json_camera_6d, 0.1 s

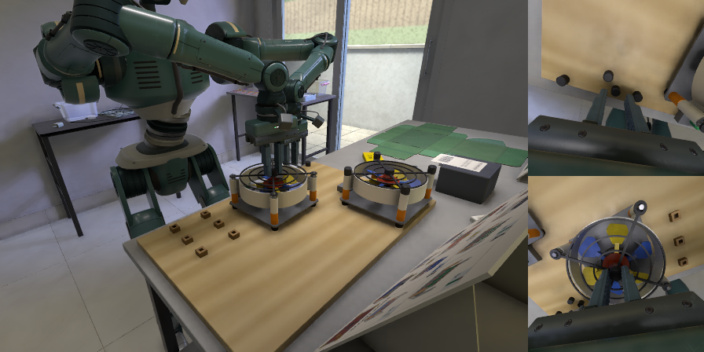R 21 -16 689, 4 91 42, -86 25 -45, 19. L 79 -40 877, 4 91 42, -68 33 -66, 30. Base. Camera 394, -4 -91 -42
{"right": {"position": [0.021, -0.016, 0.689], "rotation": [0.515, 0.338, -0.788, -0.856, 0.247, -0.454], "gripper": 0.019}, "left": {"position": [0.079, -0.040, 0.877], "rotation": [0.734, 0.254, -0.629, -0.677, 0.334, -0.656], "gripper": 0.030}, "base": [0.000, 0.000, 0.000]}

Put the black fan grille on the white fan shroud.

{"right": {"position": [0.021, -0.012, 0.691], "rotation": [0.515, 0.338, -0.787, -0.856, 0.247, -0.454], "gripper": 0.000}, "left": {"position": [0.079, -0.040, 0.877], "rotation": [0.734, 0.254, -0.630, -0.677, 0.333, -0.656], "gripper": 0.030}, "base": [0.000, 0.000, 0.000]}
